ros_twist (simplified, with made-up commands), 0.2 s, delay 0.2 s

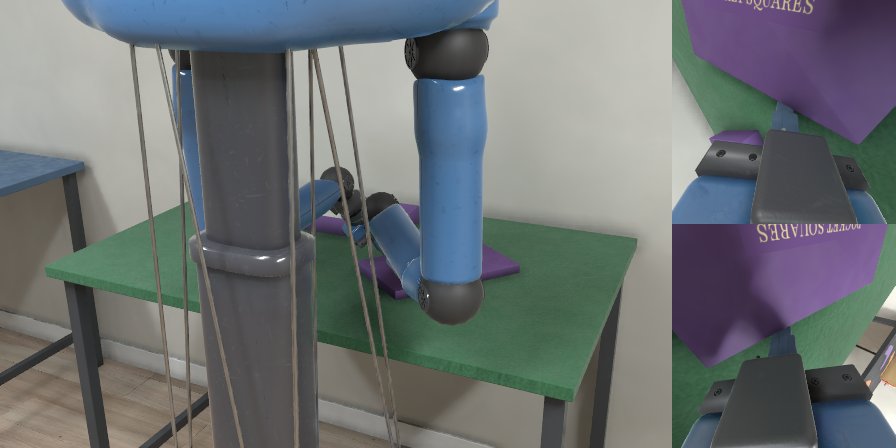R 378 -101 17, 44 -36 -82, 66 -50 57, 0. L 506 64 18, 45 -34 -83, -66 50 -56, 0. Base. Camera -955 -587 667, 83 44 -34, 46 -89 -2

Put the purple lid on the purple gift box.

right_twist: {linear: {x: -0.022, y: 0.049, z: -0.003}, angular: {x: -0.01, y: 0.02, z: -0.16}}
right_gripper: {position: 0.000}
left_twist: {linear: {x: -0.001, y: 0.026, z: -0.001}, angular: {x: 0.00, y: 0.01, z: -0.15}}
left_gripper: {position: 0.000}
cmd_vel: {linear: {x: 0.000, y: 0.000}, angular: {z: 0.00}}
